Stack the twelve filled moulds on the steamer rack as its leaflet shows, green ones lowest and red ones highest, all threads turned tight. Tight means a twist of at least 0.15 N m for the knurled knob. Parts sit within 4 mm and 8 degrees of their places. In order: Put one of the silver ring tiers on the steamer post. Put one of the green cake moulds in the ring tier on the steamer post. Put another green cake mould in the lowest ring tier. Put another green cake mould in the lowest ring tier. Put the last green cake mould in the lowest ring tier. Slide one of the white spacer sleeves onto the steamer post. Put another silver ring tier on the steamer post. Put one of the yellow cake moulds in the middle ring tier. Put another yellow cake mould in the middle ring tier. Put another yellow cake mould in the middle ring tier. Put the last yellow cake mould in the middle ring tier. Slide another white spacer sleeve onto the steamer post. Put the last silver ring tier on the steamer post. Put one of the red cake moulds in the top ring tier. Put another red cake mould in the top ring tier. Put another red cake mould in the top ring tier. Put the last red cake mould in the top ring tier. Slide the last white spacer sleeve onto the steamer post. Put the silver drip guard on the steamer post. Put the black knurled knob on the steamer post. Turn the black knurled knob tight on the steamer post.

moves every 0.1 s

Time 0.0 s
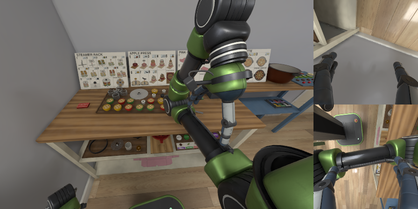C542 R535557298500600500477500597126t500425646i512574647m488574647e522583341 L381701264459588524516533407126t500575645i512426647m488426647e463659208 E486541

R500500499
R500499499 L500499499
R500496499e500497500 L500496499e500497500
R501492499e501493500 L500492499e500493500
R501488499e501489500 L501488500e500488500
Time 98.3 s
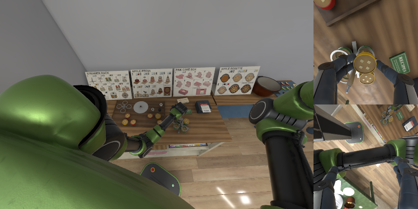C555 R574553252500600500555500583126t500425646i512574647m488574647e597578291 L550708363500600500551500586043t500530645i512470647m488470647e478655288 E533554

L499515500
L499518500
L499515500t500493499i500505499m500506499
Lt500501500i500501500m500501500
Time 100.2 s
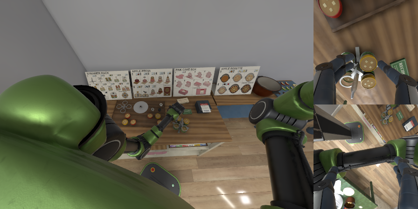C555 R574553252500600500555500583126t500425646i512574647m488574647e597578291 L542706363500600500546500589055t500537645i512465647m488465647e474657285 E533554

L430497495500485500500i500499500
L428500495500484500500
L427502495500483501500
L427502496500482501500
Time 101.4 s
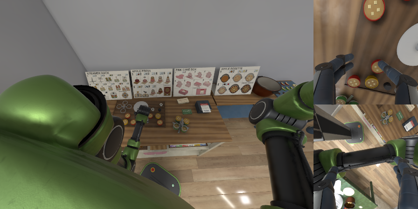C555 R574553252500600500555500583126t500425646i512574647m488574647e598578291 L476707360501600500484500599056t500537645i512464647m488464647e457658259 E533554

L430501496500476501500
L430501496500475501500
L430502496500475501500
L430502496500475501500
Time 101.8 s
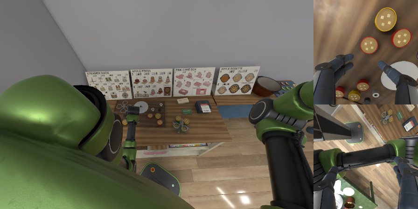C555 R574553252500600500555500583126t500425646i512574647m488574647e598578291 L451708359501600500455501589056t500537645i512464647m488464647e460658257 E533554

L432503496500476501500
L437505497500478501500
L452509497500484501500
L469513498500490501500
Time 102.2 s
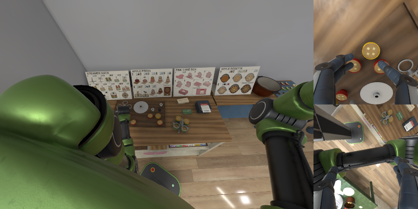C555 R574553252500600500555500583126t500425646i512574647m488574647e598578291 L430710358501600500434501575056t500537645i512464647m488464647e462659261 E533554

L485510499
hold
hold
hold
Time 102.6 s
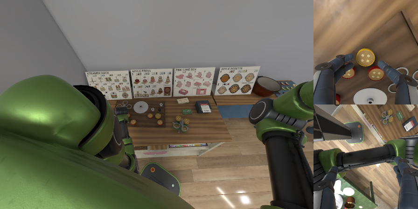C555 R574553252500600500555500583126t500425646i512574647m488574647e598578291 L426712358500600500431501573056t500537645i512464647m488464647e462659262 E533554

hold
L500504499
L500508499
L500514499501500501500
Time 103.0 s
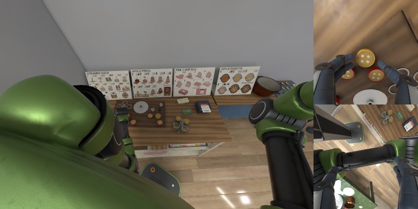C555 R574553252500600500555500583126t500425646i512574647m488574647e598578291 L427713358500600500431500573056t500537645i512464647m488464647e462659262 E533554

L500518499
L500518499
L500514499
L500508499
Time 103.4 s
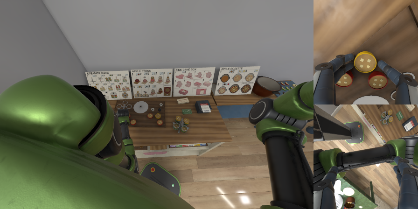C555 R574553252500600500555500583126t500425646i512574647m488574647e598578291 L427719358499600500431499573056t500537645i512464647m488464647e462659262 E533554

hold
hold
Lt500496500i500504500m500504500
Lt500489500i500511500m500511500
Lt500496500i500503500m500503500
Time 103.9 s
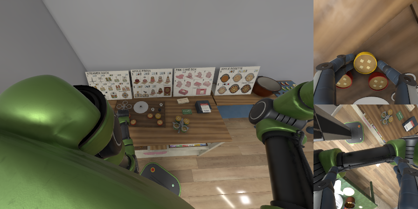C555 R574553252500600500555500583126t500425646i512574647m488574647e598578291 L427720358499600500431499573052t500535645i512466647m488466647e462659262 E533554

Lt500498500i500502500m500502500
Lt500496499i500503499m500503499
Lt500491498i500508498m500508498
Lt500486497i500511498m500511498
Lm500511498
L499498499i500511498
L500492499
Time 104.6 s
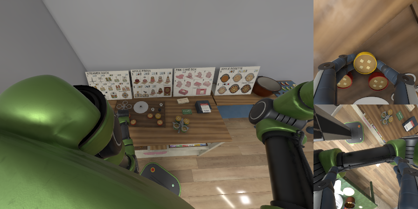C555 R574553252500600500555500583126t500425646i512574647m488574647e598578291 L426720358499600500431499573044t500531645i512470646m488470647e462659262 E533554

L502484499
L514474498500501500500
L529467496500502500500
L547471495500504500500
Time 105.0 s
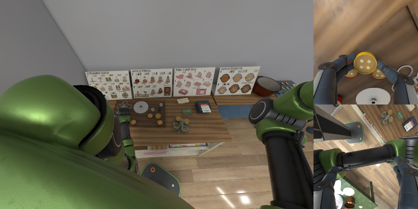C555 R574553252500600500555500583126t500425646i512574647m488574647e598578291 L432712358499600501432499574044t500531645i512470646m488470647e462658260 E533554

L560479493500505500500
L568489492499507500500
L572495492500507499500
L573498492500508499500
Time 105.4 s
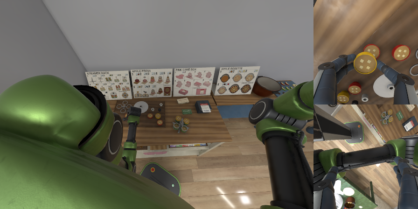C555 R574553252500600500555500583126t500425646i512574647m488574647e597578291 L453708356499600501438499578044t500531645i512470646m488470647e459658256 E533554

L573499492500509499500
L573499492500509499500
L574499492499509499500
L574499492499508499500
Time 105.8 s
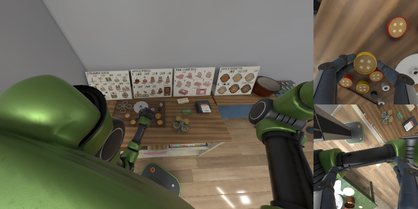C555 R574553252500600500555500583126t500425646i512574647m488574647e598578291 L474708354499600501445498583044t500531645i512470646m488470647e455658257 E533554

L574499492499508499500
L574499493500508499500
L574500492500507499500
L574499492500506499500
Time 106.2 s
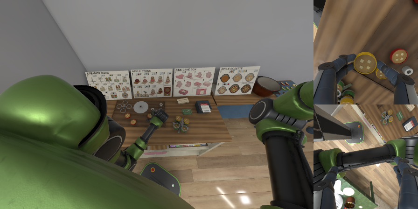C555 R574553252500600500555500583126t500425646i512574647m488574647e597578291 L501708351498600501453498588044t500531645i512470646m488470647e456659266 E533554

L574499492500505499500
L574499492
L573499493499502499500
L571498493
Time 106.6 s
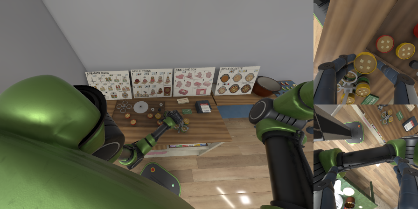C555 R574553252500600500555500583126t500425646i512574647m488574647e597578291 L525708348499600501456499590044t500531645i512470646m488470647e465659275 E533554

L566498493
L553498494
L537499495
L521499497
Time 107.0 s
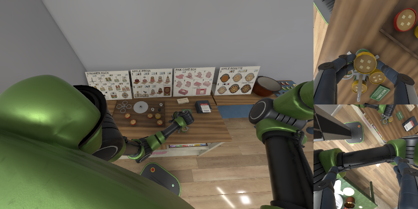C555 R574553252500600500555500583126t500425646i512574647m488574647e597578291 L541708347499600500456499590044t500531645i512470646m488470647e477657282 E533554

hold
hold
hold
hold
hold
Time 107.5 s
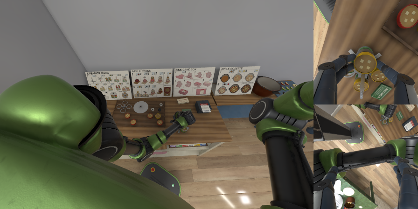C555 R574553252500600500555500583126t500425646i512574647m488574647e597578291 L543708346499600500456499590044t500531645i512470646m488470647e479656283 E533554

L500505500
L501512499
L500517499
L500517499t500491498i500508499m500508499
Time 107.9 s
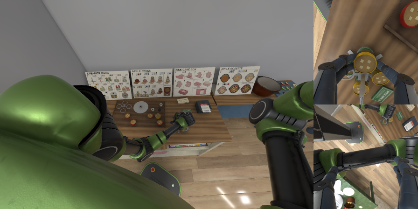C555 R574553252500600500555500583126t500425646i512574647m488574647e597578291 L543711346499600500456499590044t500531645i512470646m488470647e479656283 E533554

Lt500497500i500503500m500503500
Lt500501500i500499500m500499500
Lt500502500i500498500m500498500
L499500500t500503500i500497500m500497500
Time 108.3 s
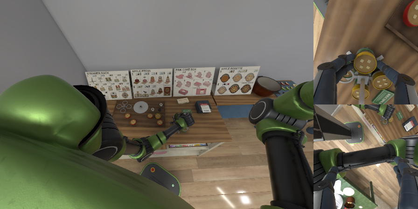C555 R574553252500600500555500583126t500425646i512574647m488574647e597578291 L543714346499600500456499590048t500533645i512468647m488468647e479656283 E533554

hold
hold
Li500499500
Lt500501500m500499500
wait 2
L500493499
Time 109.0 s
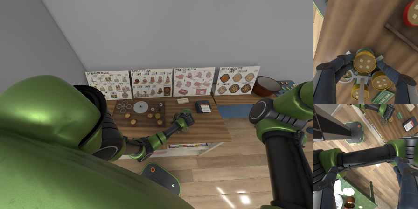C555 R574553252500600500555500583126t500425646i512574647m488574647e597578291 L543714347499600500456499590052t500535645i512466647m488466647e479656283 E533554

L498486500500499500500
L491476504500496499500
L481471511500493499500t500502500i500498500m500498500
L467477519500487499500
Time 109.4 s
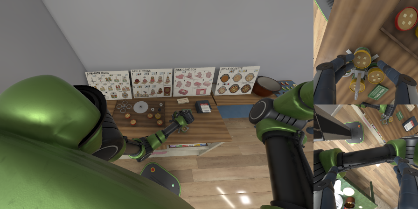C555 R574553252500600500555500583126t500425646i512574647m488574647e597578291 L540706349500600500452500588054t500536645i512465647m488465647e478656283 E533554

L456488527500482500500
L449501532500479500500
L446508534500478501500
L445512534500477501500
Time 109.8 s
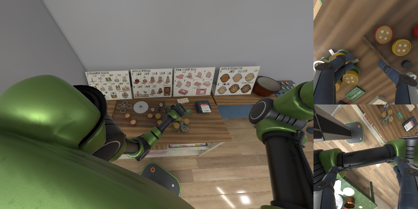C555 R574553252500600500555500583126t500425646i512574647m488574647e597578291 L524706359501600500433500575056t500537645i512465647m488464647e475657285 E533554

L445514533500477501500
L447514532500478500500
L452512529501480500500
L462509523501484500500
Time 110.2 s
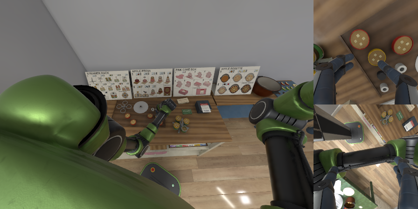C555 R574553252500600500555500583126t500425646i512574647m488574647e597578291 L508711370501600500417501556056t500537645i512465647m488464647e472656288 E533554

L473506516501489501500
L485503509
hold
hold
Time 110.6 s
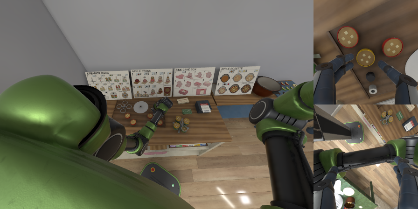C555 R574553252500600500555500583126t500425646i512574647m488574647e597578290 L503712373500600500414500550056t500537645i512465647m488464647e472656290 E533554

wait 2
L499503499
L499508500
L499514500500499500500
L500518500
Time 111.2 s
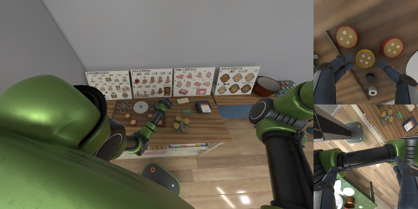C555 R574553252500600500555500583126t500425646i512574647m488574647e597578291 L503715373500600500413500550056t500537645i512465647m488464647e472656291 E533554

L500517499
L500514499t500496500i500504500m500504500
Lt500492500i500507500m500507500
Lt500496499i500503499m500503499
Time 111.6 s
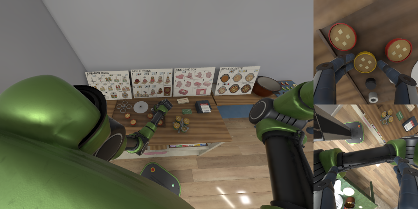C555 R574553252500600500555500583126t500425646i512574647m488574647e597578290 L503720373500600500413500549049t500534645i512467647m488467647e472656291 E533554

Lt500498500i500503500m500503500
Lt500498500
Lt500493499i500506499m500506499
Lt500488497i500509498m500510498
Lt500487497i500511498m500511498
Lt500487497i500511498m500511498
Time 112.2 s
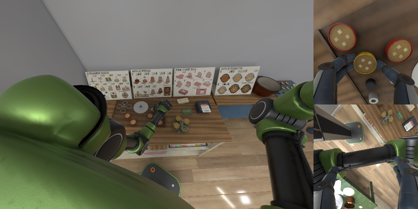C555 R574553252500600500555500583126t500425646i512574647m488574647e597578291 L503720373500600500413500549043t500530645i512470646m488470647e472656291 E533554

L500492499
L502483498500502500500
L512472492500511500500
L523465485500521500500
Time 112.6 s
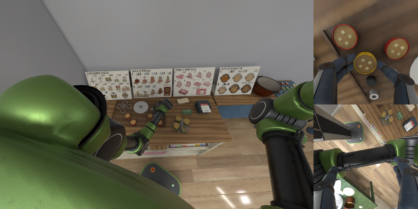C555 R574553252500600500555500583126t500425646i512574647m488574647e597578290 L503717373500600500414500551043t500530645i512470646m488470647e472656290 E533554

L535464478500531500500
L543467474500538500500
L547471472500541500500
L549473472500542500500
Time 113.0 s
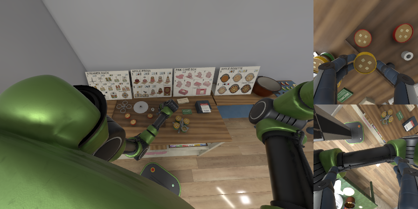C555 R574553252500600500555500583126t500425646i512574647m488574647e597578291 L514706366500600500436500577043t500530645i512470646m488470647e472657285 E533554

L549474472500542500500
L548474471500543499500
L548474471499543499500
L549475470499543499500
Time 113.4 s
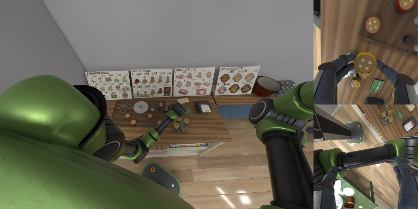C555 R574553252500600500555500583126t500425646i512574647m488574647e597578291 L532697356500600500484500599043t500530645i512470646m488470647e472657282 E533554

L550477470500542499500
L550482470500542499500
L550494471500542499500
L548508472500541499500
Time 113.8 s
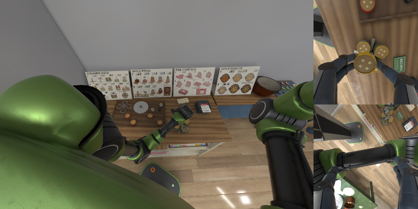C555 R574553252500600500555500583126t500425646i512574647m488574647e597578291 L548691347499600500532500595043t500530645i512470646m488470647e475657281 E533554

L539528476500534499500
L529542482500525499500
L517544489499514499500
L508536494
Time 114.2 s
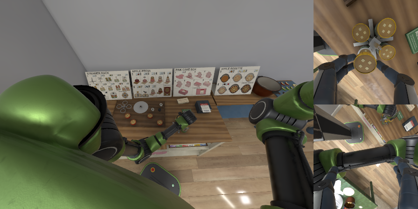C555 R574553252500600500555500583126t500425646i512574647m488574647e597578291 L560702340499600500560500580043t500530645i512470646m488470647e476657281 E533554

L502522498500502499500
hold
hold
hold
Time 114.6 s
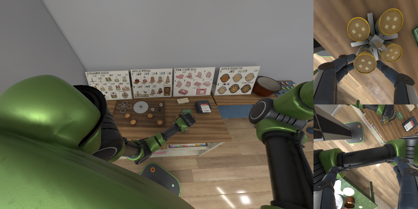C555 R574553252500600500555500583126t500425646i512574647m488574647e597578291 L560707340500600500562500578043t500530645i512470646m488470647e476657281 E533554

hold
L498503499
L498507499
L498512499
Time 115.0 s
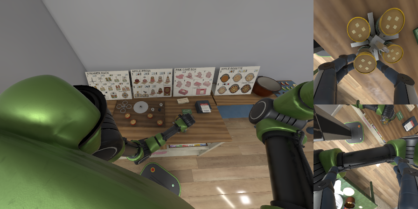C555 R574553252500600500555500583126t500425646i512574647m488574647e597578291 L560709340500600500562500579043t500530645i512470646m488470647e476657280 E533554

L498515499
L499515499
L499512499t500491498i500508498m500508498
Lt500497500i500503500m500503500
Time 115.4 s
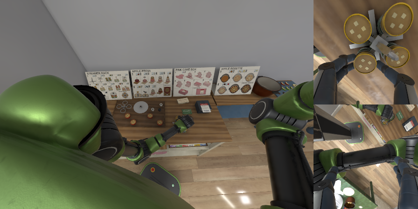C555 R574553252500600500555500583126t500425646i512574647m488574647e597578291 L560713340500600500562500579043t500530645i512470646m488470647e475657280 E533554

Lt500501500i500499500m500499500
Lt500502500i500498500m500498500
Lt500503500i500497500m500497500
Lm500497500
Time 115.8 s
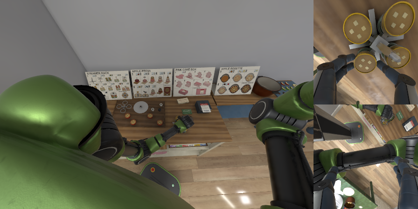C555 R574553252500600500555500583126t500425646i512574647m488574647e597578291 L560714340500600500562500579050t500534645i512467647m488467647e475657280 E533554

Li500498500m500498500
Lt500501500
Lt500501500m500499500
Li500499500
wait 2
L499492499
L499483500
L496466504500499500500
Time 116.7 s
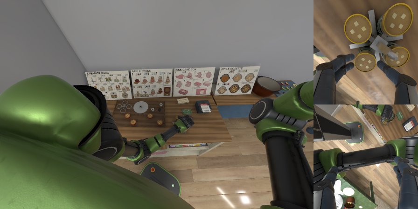C555 R574553252500600500555500583126t500425646i512574647m488574647e597578291 L560712340500600500562500579052t500535645i512466647m488466647e475657280 E533554

L492454510500497500500
L482451523500493500500
L472458537499489500500t500496501i500504500m500504500
L464472549499486500500i500505500m500505500
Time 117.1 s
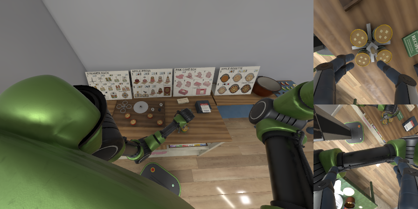C555 R574553252500600500555500583126t500425646i512574647m488574647e597578291 L557699344500600500558500581052t500535645i512466647m488466647e476657282 E533554

L459486556500485500500t500495500i500505500m500505500
L457499558500484501500t500495500i500505500m500505500
L456508558500484501500t500498500i500501500m500501500
L456512558501484501500t500495499i500504499m500504499
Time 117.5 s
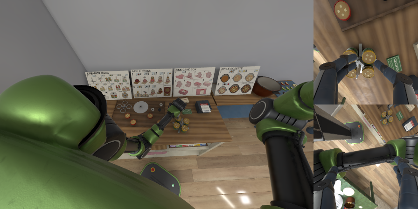C555 R574553252500600500555500583126t500425646i512574647m488574647e597578291 L543696365500600499542501591040t500529646i512472647m488472647e476656288 E533554

L456515558501484500500t500498500i500503500m500503500
L456516558501485500500t500495499i500504499m500504499
L457517558501485500500t500500501i500501500m500501500
L457517557501486501500t500501500
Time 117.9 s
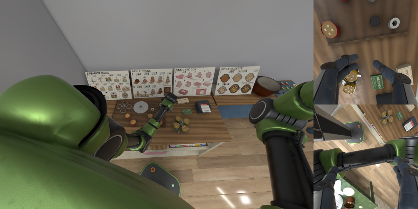C555 R574553252500600500555500583126t500425646i512574647m488574647e597578291 L529701384500600499525501597033t500525645i512475646m488475646e476654296 E533554

L457517557501487501500
L458518555501488500500
L462519550501489500500
L472519537501492500500
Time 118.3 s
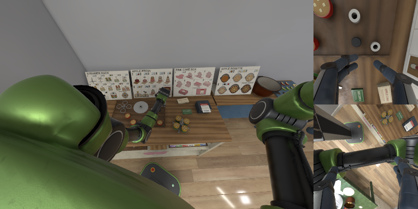C555 R574553252500600500555500583126t500425646i512574647m488574647e597578290 L516707402500600499511501599035t500527645i512475646m488475646e476650306 E533554

L482518522501495500500
L492512510
hold
L499501500
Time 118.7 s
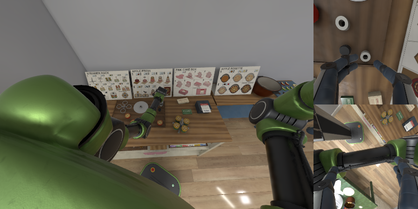C555 R574553252500600500555500583126t500425646i512574647m488574647e597578290 L511712408500600499507500600035t500527645i512475646m488475646e476648311 E533554

hold
hold
hold
L500503499
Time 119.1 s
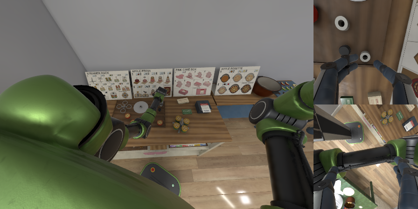C555 R574553252500600500555500583126t500425646i512574647m488574647e597578290 L511712408500600500507500600035t500527645i512475646m488475646e476648311 E533554

L500508499
L501515498500500501500
L501520498
L500519499
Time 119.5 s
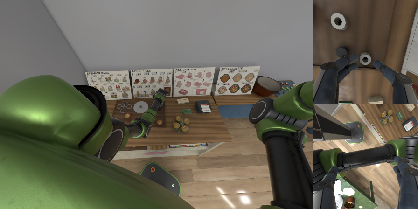C555 R574553252500600500555500583126t500425646i512574647m488574647e597578290 L511717408499600500507500600035t500527645i512475646m488475646e477648312 E533554

L500515499
L499509499
hold
hold
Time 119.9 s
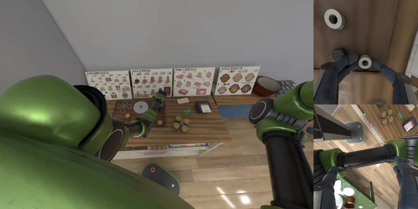C555 R574553252500600500555500583126t500425646i512574647m488574647e597578290 L511721408500600500507500600035t500527645i512475646m488475646e477647312 E533554

Lt500496500i500503500m500503500
Lt500488500i500511500m500511500
Lt500498500i500502500m500502500
L500499499t500499500i500501500m500502500
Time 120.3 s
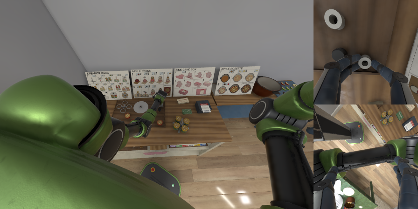C555 R574553252500600500555500583126t500425646i512574647m488574647e597578290 L511721408500600500507500600024t500521646i512480647m488480647e477647312 E533554

Lt500497499i500501499m500502499
Lt500492498i500506499m500506499
Lt500489497i500508498m500508498
Lt500489497i500508498m500509498
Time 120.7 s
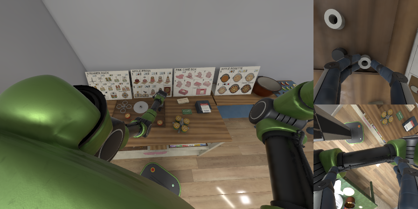C555 R574553252500600500555500583126t500425646i512574647m488574647e597578290 L511721408500600500507500600021t500519645i512481646m488480646e477647312 E533554

L500498499i500508498
L500492499
L501485497m500509497
L507474489
